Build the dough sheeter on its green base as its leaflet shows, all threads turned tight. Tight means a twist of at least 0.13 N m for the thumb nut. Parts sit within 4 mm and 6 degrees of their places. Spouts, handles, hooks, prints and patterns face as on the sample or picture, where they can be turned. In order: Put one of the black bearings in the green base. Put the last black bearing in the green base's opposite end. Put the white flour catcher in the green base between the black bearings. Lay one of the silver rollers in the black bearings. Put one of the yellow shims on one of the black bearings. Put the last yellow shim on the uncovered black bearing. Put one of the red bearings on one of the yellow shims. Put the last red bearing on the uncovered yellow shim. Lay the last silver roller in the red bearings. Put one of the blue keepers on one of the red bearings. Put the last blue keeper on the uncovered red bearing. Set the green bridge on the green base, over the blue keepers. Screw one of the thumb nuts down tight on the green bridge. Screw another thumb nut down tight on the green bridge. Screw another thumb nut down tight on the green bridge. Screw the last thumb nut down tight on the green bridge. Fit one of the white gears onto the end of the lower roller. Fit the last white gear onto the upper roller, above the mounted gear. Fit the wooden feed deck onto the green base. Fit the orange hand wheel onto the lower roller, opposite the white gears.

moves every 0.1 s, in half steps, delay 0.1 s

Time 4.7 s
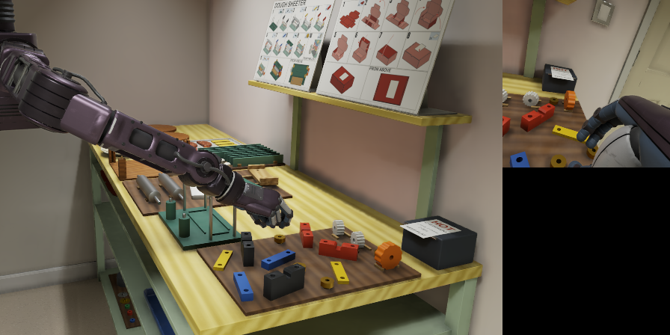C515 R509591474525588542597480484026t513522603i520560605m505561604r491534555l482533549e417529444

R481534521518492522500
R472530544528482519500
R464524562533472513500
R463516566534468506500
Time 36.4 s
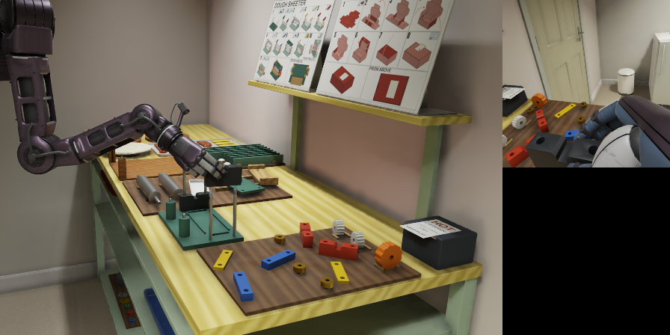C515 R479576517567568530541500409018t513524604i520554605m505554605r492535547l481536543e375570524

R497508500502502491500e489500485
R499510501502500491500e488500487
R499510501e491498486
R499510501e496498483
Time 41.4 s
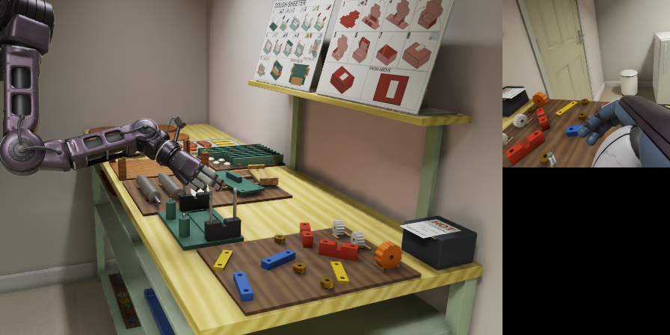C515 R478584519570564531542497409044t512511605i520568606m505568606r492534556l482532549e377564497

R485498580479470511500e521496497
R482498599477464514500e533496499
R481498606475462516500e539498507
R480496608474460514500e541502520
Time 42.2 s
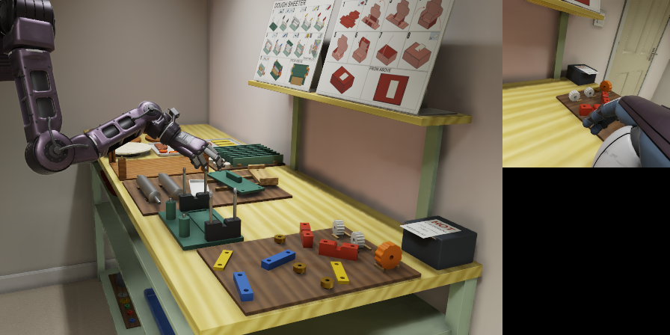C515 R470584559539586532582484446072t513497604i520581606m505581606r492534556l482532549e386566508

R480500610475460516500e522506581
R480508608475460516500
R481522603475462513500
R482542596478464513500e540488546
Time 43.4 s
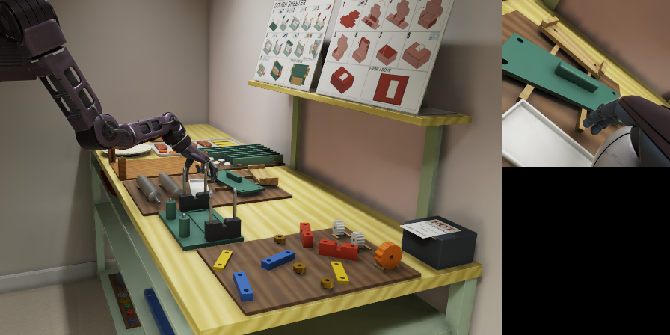C515 R459610612501600501599499516072t513497604i520581606m505581606r492534556l482532549e401562548

hold
hold
hold
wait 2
R496508499500498500500
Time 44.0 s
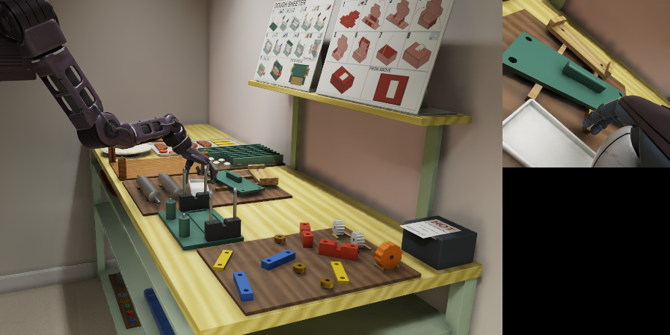C515 R459611613500600500599500517072t513497604i520581606m505581606r492534556l482532549e401561550

R496518499
R496524499
R497520500
R497512500
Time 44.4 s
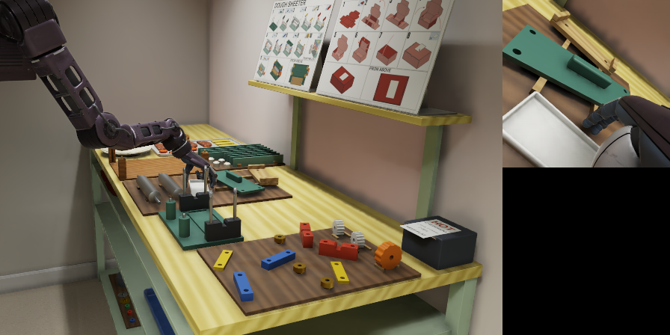C515 R458615613500600500598500518072t513497604i520581606m505581606r492534556l482532549e401561550

R497504500
hold
hold
Rt500505500i500496500m500496500
hold
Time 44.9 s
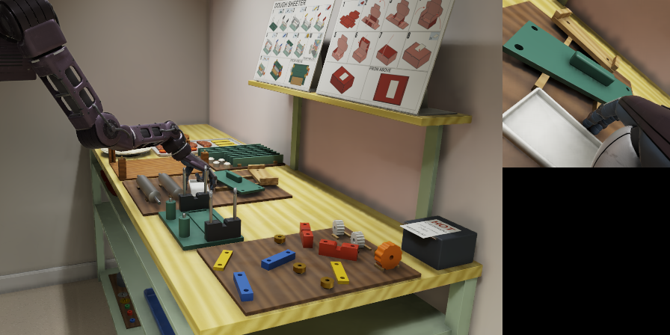C515 R458617613500600500598500518071t513497604i520581606m505581606r492534556l482532549e401561550

Rt500505500i500496500m500496500
Rt500505500i500496500m500495500
Rt500505500i500496500m500495500
Rt500505500i500496500m500495500
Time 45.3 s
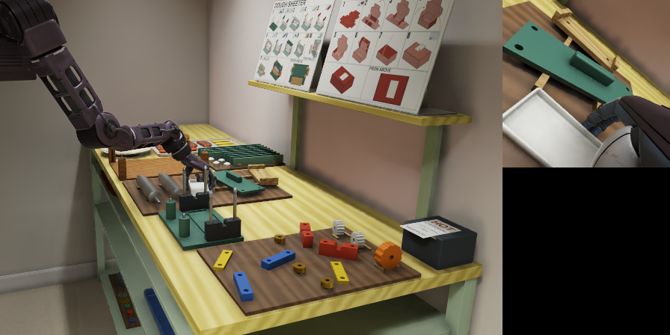C515 R458617613500600500598500518059t513504605i519575606m505575606r492534556l482532549e401561550

Rt500504500i500496500m500495500
Rt500499500i500496500m500500499
Rt500504500i500499500m500498499r500500499
Rt500512500i500497500m500496499r500500498l501501499
Rt501519499i500495500m500492499r500500497l501500498
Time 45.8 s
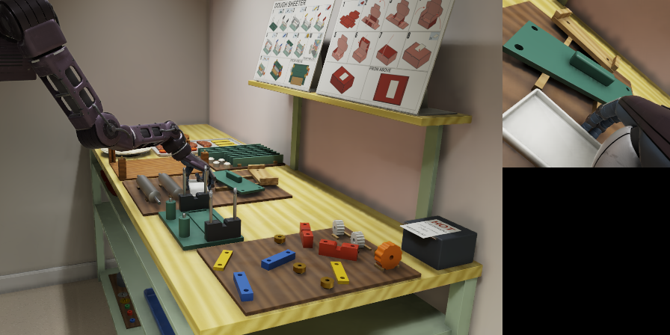C515 R458617613500600500598500518056t513504604i519572606m505573605r492534556l482532549e401561550

Ri500493500l501500498
R499496501t501517498i500492500m500490499r500500497l500500498
R499484501l500500498
R500468503r500500498
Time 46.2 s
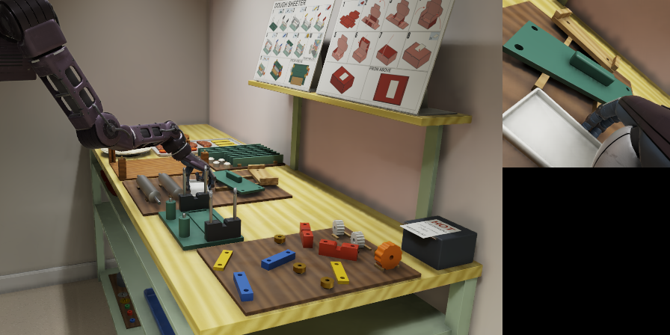C515 R458616613500600500598500518053t513507605i520573606m505573605r492533553l483533547e401561550

R505446510503496497500r500500498l500501498
R514426520505494491500
R525414530510492485500r500500498l500501498
R529410536513490482500e527486503
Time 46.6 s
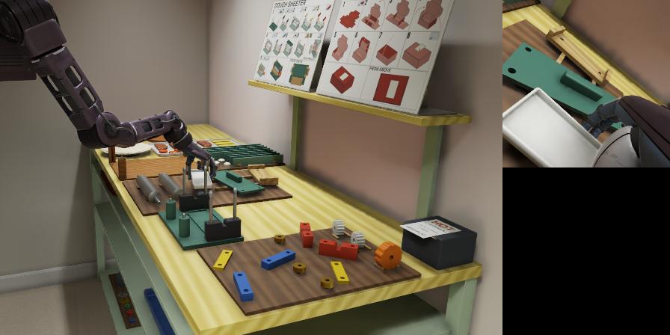C515 R460606615503600502598497520053t513507605i520572606m506572605r492533550l482534545e402561550

R529410536515486484500
R525414535513486485500r500501499l500501499
R519420527510486485500
R508428521509486487500
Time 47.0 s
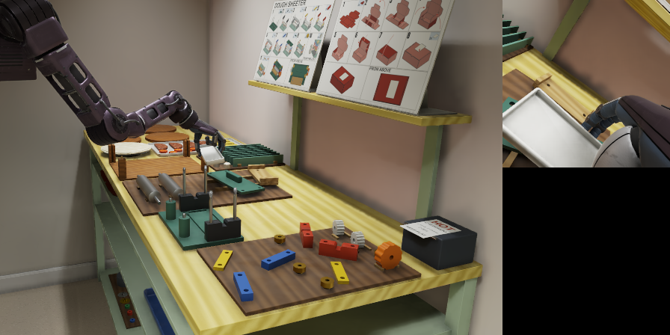C515 R467587623514598513595483528053t513507605i520572606m506572605r492534549l482534544e407558550

R505430512508486488500
R503432503506484490500r499501499
R500436484501484493500
R495446466497486495500
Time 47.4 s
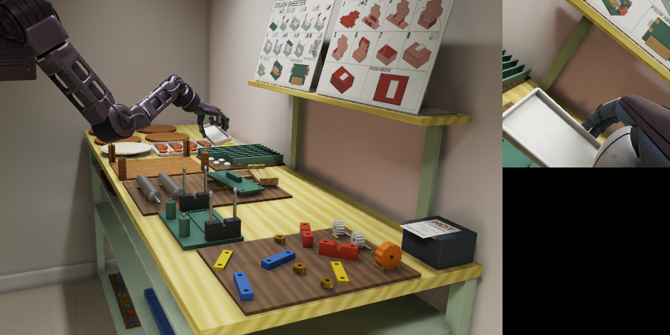C515 R469572626520596520589473536053t513507604i520572606m506572605r492535548l482535543e411556549

R495464448494492500500
R495482439490496505500
R497492446492500506500
R497500458493502505500e513496464
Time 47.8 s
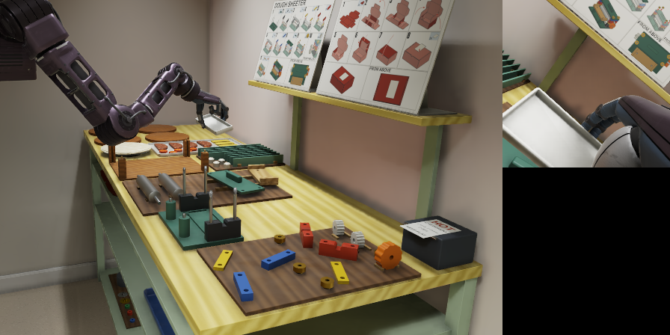C515 R469564616519596518586475544053t513507604i520572606m506572605r491535547l482535543e415556541

R497502468495502503500e523488462
R493490481497498503500e573444436
R494500465495502506500e605404408
R499512435491510510500e585406410
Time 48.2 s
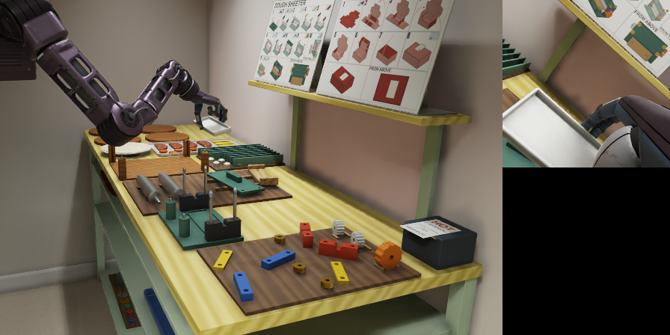C515 R468564609517597515587478544053t513507604i520572606m506572605r491535547l482535543e422551531

R498516421490512515500e557418420
R491510420490512515500e542418428
R486510419490514515500e530424430
R485512423490514515500e516440439
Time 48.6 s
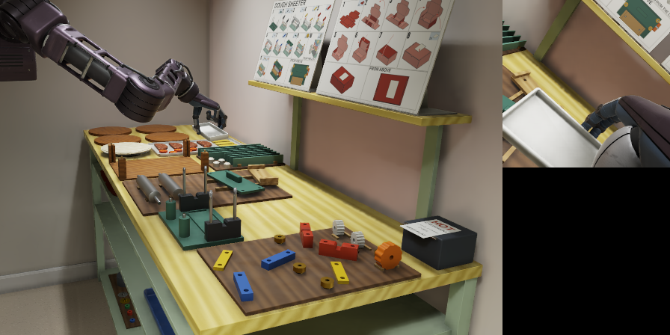C515 R467567594510599507591488539053t513507604i520572606m506572605r491535547l482535543e436533514

R489514437492512512500e507458453
R492518455495508509500e504470469
R494518473496506507500e503480481
R495510490e501490493
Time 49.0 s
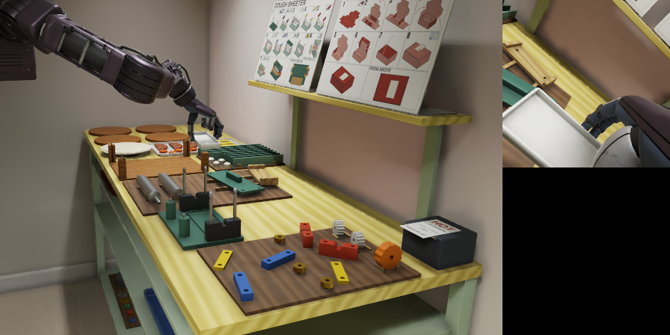C515 R465570580502600501595498531053t513507604i520572606m506572605r491535547l482535543e438523504

hold
hold
R499498501
hold
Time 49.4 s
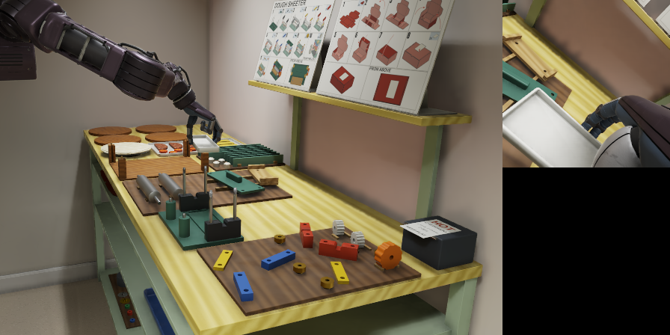C515 R465572579500600500595500530053t513507604i520572606m506572605r491535547l482535543e439522503

hold
R497498500
hold
R497498500
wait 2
R501498487500498500500t502517499i499492500r500501499
R504498471500496500500
R508498443500494500500
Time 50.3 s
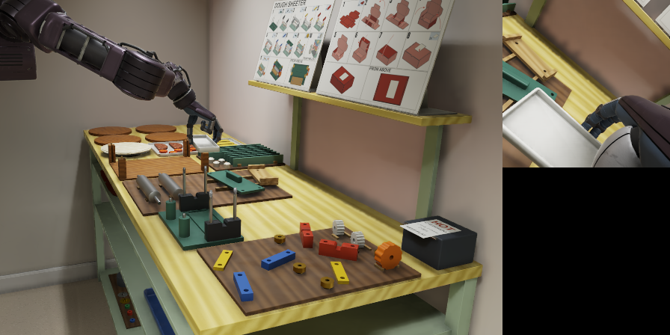C515 R465571578500600500595500531053t513507605i520572606m506572605r491535547l482535543e438521502

R512498423500492500500
R514498406500492500500
R515500401500490500500
R515512407500490500500
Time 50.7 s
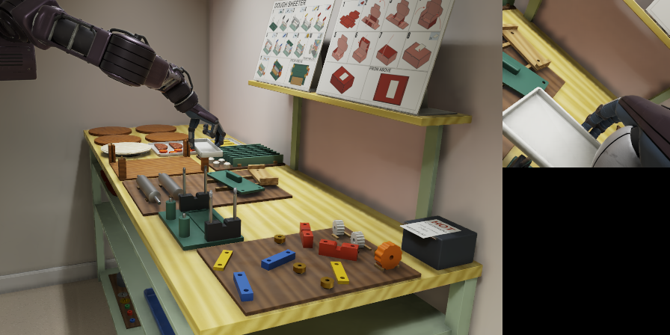C515 R468571562500600500594500535053t514507605i520572606m505572605r491536547l482535543e435511488

R513530416500492500500t500517498
R509558444500494500500
R505584473
R501598493
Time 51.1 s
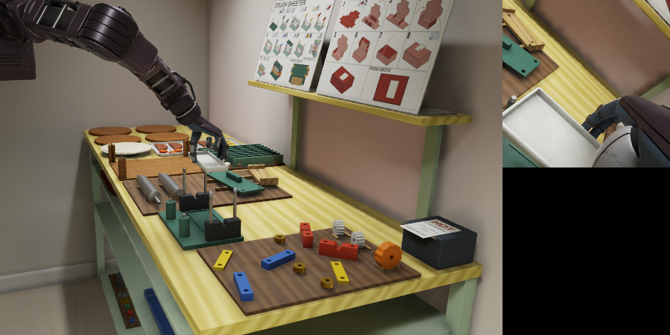C515 R471578545500600500591500541053t514507605i520572606m505572605r491536547l482535543e431501479

R497600500
R496596502
R499588501t499517498
R499566501e499544523
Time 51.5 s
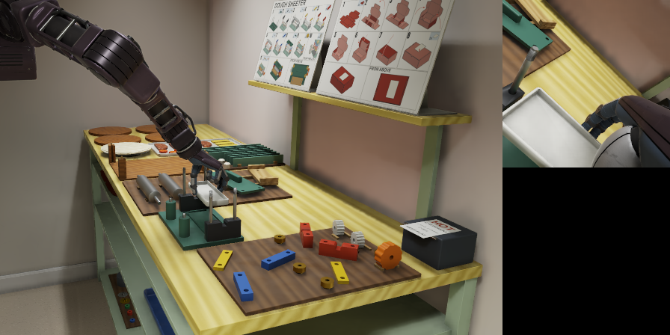C515 R471599544499600500591501542053t514507605i520572606m505572605r491536547l482535543e431514483

R499542501
R499518501
hold
hold
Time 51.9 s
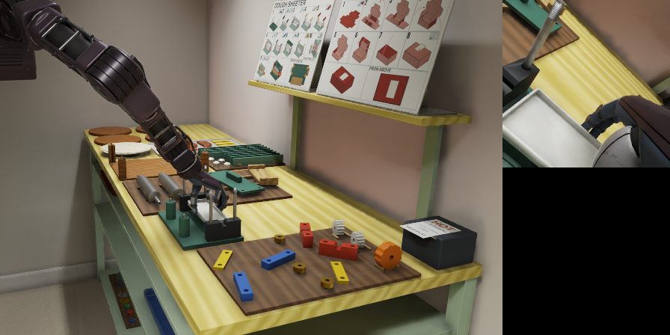C515 R471610544500600500591500542053t513507605i520572606m505572605r491536547l482535543e430521487

R499506501500500497500
R500516500
R499520501
R499518501
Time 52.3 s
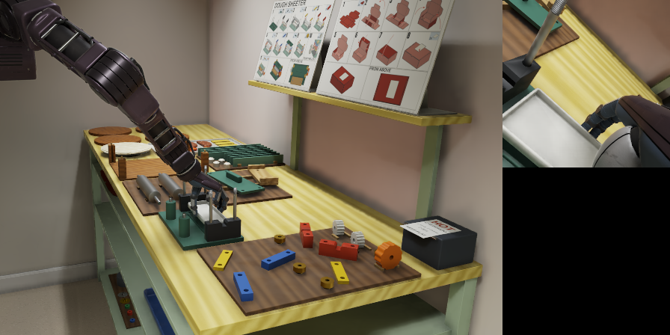C515 R471611544501600500591499542053t513507605i520572606m505572605r491536547l482535543e430523487

R499514501
R499512501
hold
hold
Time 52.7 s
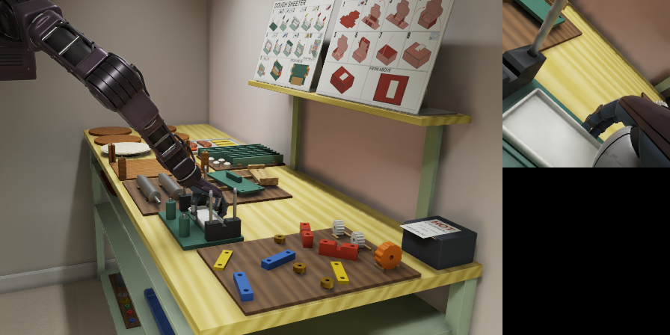C515 R471615544501600500591499542053t513507604i520572606m505572605r491536547l482535543e429525489

Rt500513499i500495500m500494499
Rt500504500i500498500m500498500
Rt500499500i500501500m500501500
Rt500497500i500503500m500503500
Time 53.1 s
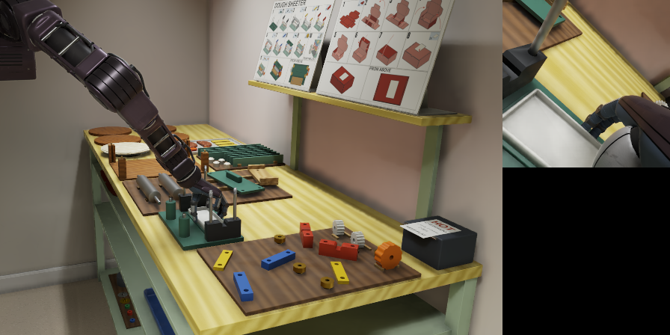C515 R471615544501600500591499542054t513505604i520572606m505572605r491536547l482535543e429525489

Rt500496500i500505500m500505500
Rt500494500i500507500m500508500r500499503l500499501
Ri500504500m500507500l500498505
Rt500498500m500503500r500499506l500499503
